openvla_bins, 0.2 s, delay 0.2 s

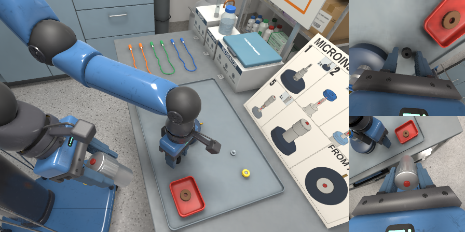R -135 105 415, 48 53 70, 3 79 -62, 46. L 7 116 593, -4 62 78, -63 59 -50, 41. Camera 564, 4 -62 -79

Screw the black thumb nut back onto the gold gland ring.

128 128 128 128 128 128 98 128 128 128 128 128 128 3
